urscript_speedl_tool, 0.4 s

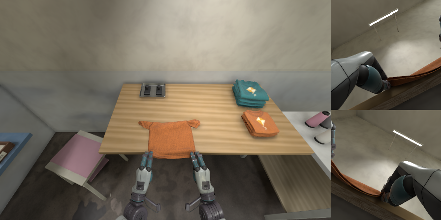R 149 663 274, -14 19 97, -3 -98 18, 0, tips 20 46 154, 29 63 155, 7 60 154. L -79 660 272, 14 19 97, -2 98 -19, 0, tips 24 -51 154, 25 -68 156, 6 -60 154. Base. Head 0 48. Camera 673, 0 74 67, 100 0 0

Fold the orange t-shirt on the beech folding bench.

speedl(in_tool([-0.003, 0.117, 0.001, 0.37, 0.01, 0.04]), a=5) # right
rq_move(255) # right
set_thumb([0.000, 0.000, 0.000]) # right
set_index([0.000, 0.000, 0.000]) # right
set_middle([0.000, 0.000, 0.000]) # right
speedl(in_tool([-0.006, -0.116, 0.003, -0.37, 0.00, -0.05]), a=5) # left
rq_move(255) # left
set_thumb([0.000, 0.000, 0.000]) # left
set_index([0.000, 0.000, 0.000]) # left
set_middle([0.000, 0.000, 0.000]) # left
set_base([0.000, 0.000, 0.000])
set_head([0.00, 0.00])
